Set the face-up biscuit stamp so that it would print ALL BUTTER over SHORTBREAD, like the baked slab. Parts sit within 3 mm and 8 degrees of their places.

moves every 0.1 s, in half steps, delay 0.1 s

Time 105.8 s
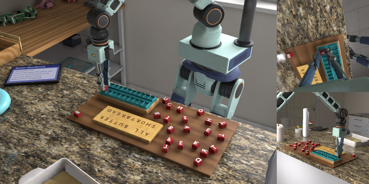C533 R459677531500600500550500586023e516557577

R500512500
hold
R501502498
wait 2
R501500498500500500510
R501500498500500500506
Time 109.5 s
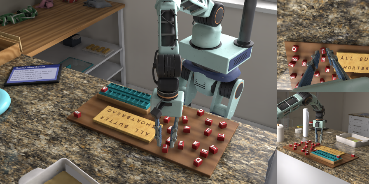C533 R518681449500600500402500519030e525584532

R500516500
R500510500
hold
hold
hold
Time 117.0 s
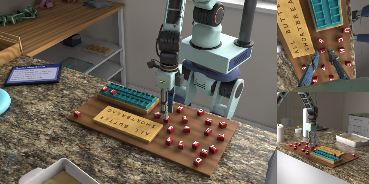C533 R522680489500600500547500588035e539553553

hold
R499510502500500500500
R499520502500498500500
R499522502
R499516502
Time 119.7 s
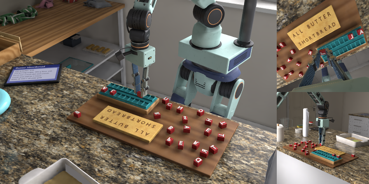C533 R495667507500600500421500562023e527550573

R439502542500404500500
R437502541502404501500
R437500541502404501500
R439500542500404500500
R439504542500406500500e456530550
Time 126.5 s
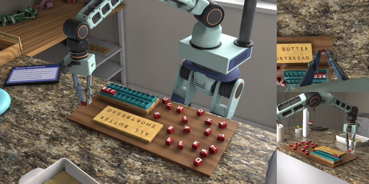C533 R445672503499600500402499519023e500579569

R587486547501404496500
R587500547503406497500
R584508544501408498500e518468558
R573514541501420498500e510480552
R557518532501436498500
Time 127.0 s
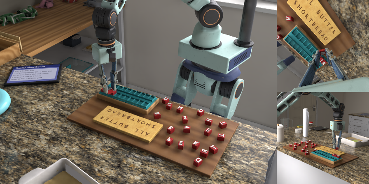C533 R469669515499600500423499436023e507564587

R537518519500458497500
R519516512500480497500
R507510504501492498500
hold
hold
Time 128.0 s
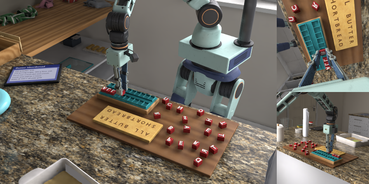C533 R478675520500600500450500414023e507563592

R500516500
R499512502
hold
R500504500
hold
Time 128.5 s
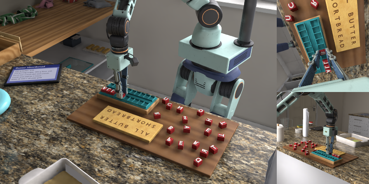C533 R478679520500600500450500414023e505564591

hold
R500500500
hold
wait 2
R500500500500500500511
hold
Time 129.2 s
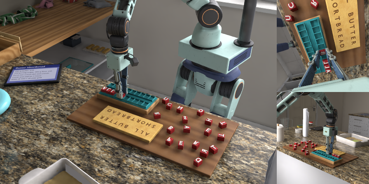C533 R478679520500600500450500414024e506564591

hold
hold
R500494500
R500476500
R506458500
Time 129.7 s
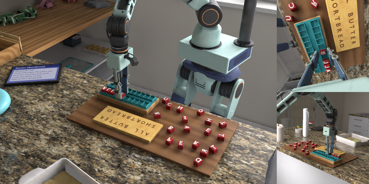C533 R478678520500600500450500414034e506564591

R518452500500504500500
R540460500500506500500
R571478498500510500500
R599498499500512500500
R619514498500514500500
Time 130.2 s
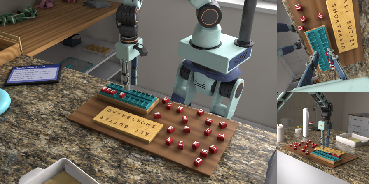C533 R490669520499600500445500417034e514556592

R626528499500516497500
R615542500500516497500e529484473
R594546500501514498500e515494468
R564540500501508498500
R537526500498504499500
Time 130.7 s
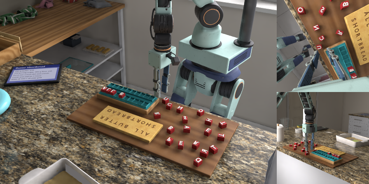C533 R519678520499600501434500425034e525549585

R516512500498502499500
hold
hold
R498512499
R500524497500498500500
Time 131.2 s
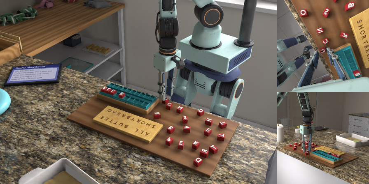C533 R522681520500600500433500426034e525549583

R500524497
R498516499
R500508500
hold
R500500500
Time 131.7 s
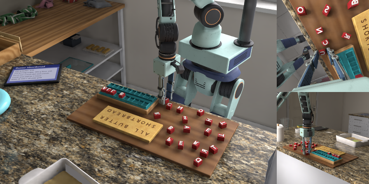C533 R522685519500600500434500425034e522552580

hold
R500500500500500500483
hold
hold
hold
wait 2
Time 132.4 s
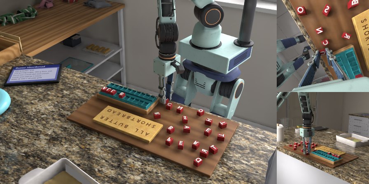C533 R522685519500600500433500425023e523552580

R500496500
R500480500
R500460500
R496440499500510500500
R490428499501524498500
R480434498501544498500
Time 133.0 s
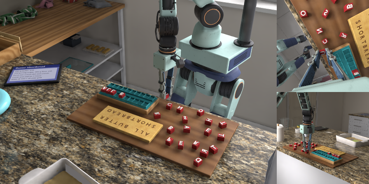C533 R522677519499600500431499427023e527548584

R469452499500564500500
R460474497500582500500e516492500
R456490496500592500500
R454500497500596500500
R456502499500596500500
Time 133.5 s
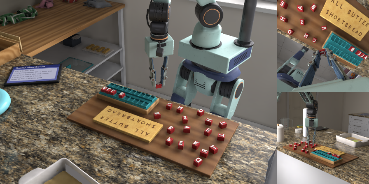C533 R513666519500600500402500483023e534544586

R456500499499596502500
R454500497499596502500
R454500497499596502500
R456500499500596500500e489508485
R456500499500598500500e489510485
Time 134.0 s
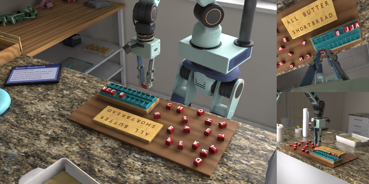C533 R501666518500600500426500567023e534545581

R453502499500598500500e492508482
R454506497500596503500e490510478
R456514496500594503500
R460522497499588502500
R466526499499574502500
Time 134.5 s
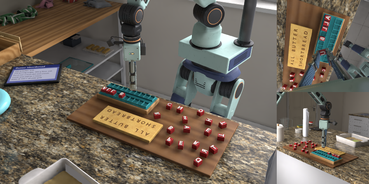C533 R488668518500600500508500600023e531548576

R476524500499552502500
R484518500500532500500
R493510499500516500500
hold
hold
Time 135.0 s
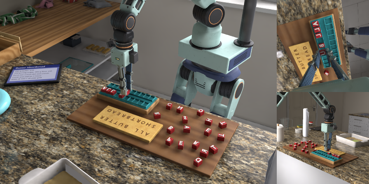C533 R482673517500600500550500587023e527551572

hold
R500510500
R500520500
R500524500
R500520500
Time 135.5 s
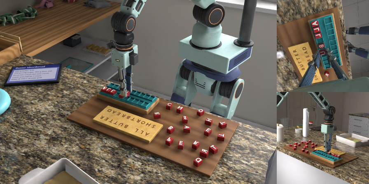C533 R483675517500600500550500587023e527551571

R500516500
R500512500
hold
hold
hold
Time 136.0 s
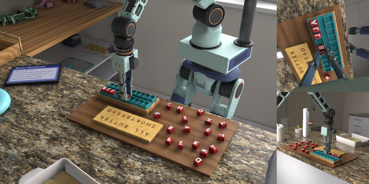C533 R483679517500600500550500587023e525553570

R500500500500500500511
hold
hold
hold
R503488500
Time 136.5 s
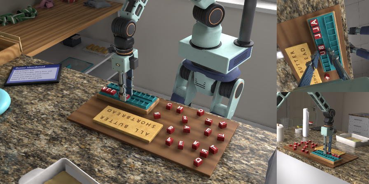C533 R483679518500600500550500587034e525553570

R507466498
R521450492500504500500
R543446482500510500500
R573458468500514500500
R601480458500518500500
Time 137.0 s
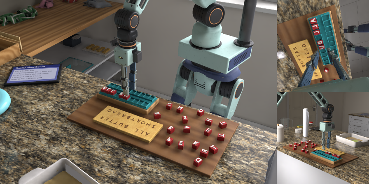C533 R487670516500600500553500585034e532548572

R617496451501522498500e544486486
R622502450501524498500e539490483
R626502448500526500500
R630500446498526499500
R626504448498524499500
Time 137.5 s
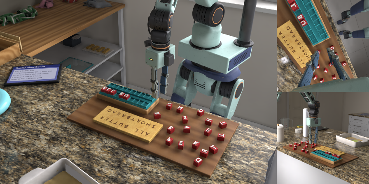C533 R519668503499600500569500572034e545544567

R627512449500524497500
R627522447500524497500
R627532447498526499500
R620540451500524500500e530524441
R606540455498520499500
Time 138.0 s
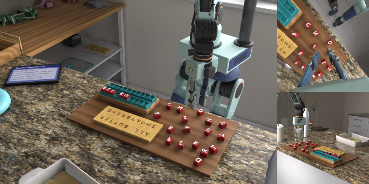C533 R553672488500600500584500554034e555546556

R584536465498516499500e538524454
R554526478498512499500e541516469
R529514488e527508484
R510506495498502499500
hold
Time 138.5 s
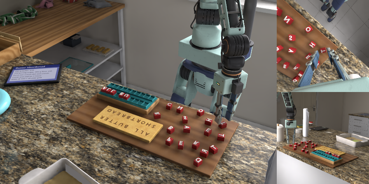C533 R573680480500600500590500543034e564552545

hold
R499508502500498500500
R497520503
R497522500500498500500e509506489
R498516499e514504491
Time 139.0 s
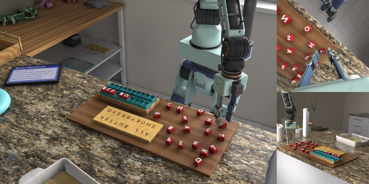C533 R573683480500600500590500543034e564553544

R500508500
hold
hold
R500500500
R500500500500500500483
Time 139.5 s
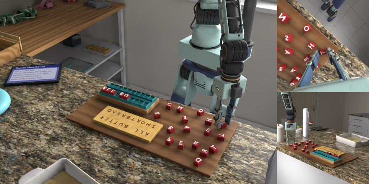C533 R572685480500600500590500544034e566553542

hold
hold
hold
R500498500
R497482500
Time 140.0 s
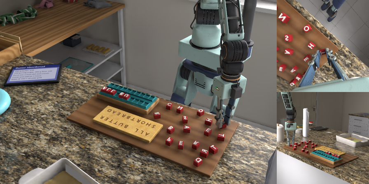C533 R572685480500600500590500544023e566553542

R490464505500498500500
R470444513500494500500
R446432522500490500500
R418438532500484500500
R396454542503480500500
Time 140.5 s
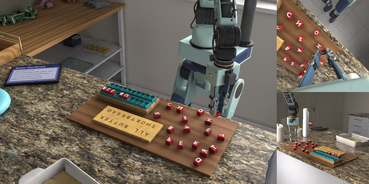C533 R564672483500600499587500549023e564548551

R384476547503476500500
R381494547502476501500
R381500547500476500500
R378500547500476500500
R380500549502476501500
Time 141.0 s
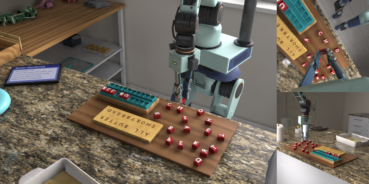C533 R532667496501600500574500567023e555543562

R381502547500476503500
R381506547500476503500
R382512546502476501500e445514511
R394518542502478501500
R409522537500482500500
